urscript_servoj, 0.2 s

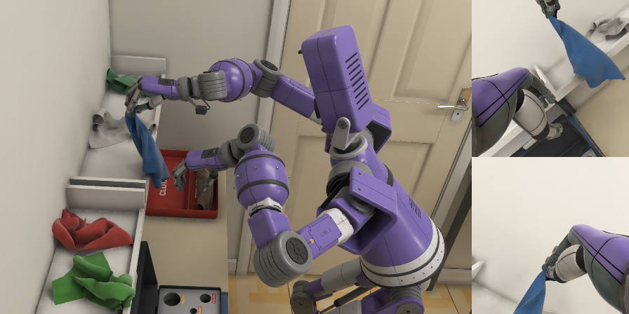R joints 139 9 -79 80 37 -68 66, 669 100 528, 63 14 -76, 75 17 64, 0, tips 13 43 124, 21 50 125, 2 48 126, -13 47 122. L joints 142 65 -76 131 73 -90 67, 471 206 412, 21 1 -98, -98 -5 -21, 38, tips 15 -20 124, 21 -73 125, 4 -73 125, -13 -73 122. Torso joints 374. Base. Camera 242 1267 1305, 10 -80 -59, -98 -19 9
servoj([2.4178, 0.1608, -1.3706, 1.3892, 0.6544, -1.1891, 1.1445]) # right
rq_move(255) # right
set_thumb([0.013, 0.043, 0.124]) # right
set_index([0.021, 0.050, 0.125]) # right
set_middle([0.002, 0.048, 0.126]) # right
set_ring([-0.013, 0.047, 0.122]) # right
servoj([2.4708, 1.1367, -1.3291, 2.2911, 1.2732, -1.5794, 1.1647]) # left
rq_move(153) # left
set_thumb([0.015, -0.020, 0.124]) # left
set_index([0.021, -0.073, 0.125]) # left
set_middle([0.004, -0.073, 0.125]) # left
set_ring([-0.013, -0.073, 0.122]) # left
set_torso([0.374])
set_base([0.000, 0.000, 0.0000])

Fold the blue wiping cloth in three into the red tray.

servoj([2.4266, 0.1527, -1.3626, 1.3695, 0.6645, -1.1864, 1.1298]) # right
set_thumb([0.020, 0.077, 0.106]) # right
set_index([0.019, 0.028, 0.115]) # right
set_middle([0.006, 0.037, 0.120]) # right
servoj([2.4711, 1.1371, -1.3291, 2.2920, 1.2734, -1.5796, 1.1651]) # left
set_middle([0.004, -0.073, 0.126]) # left
set_base([0.000, 0.000, 0.0001])
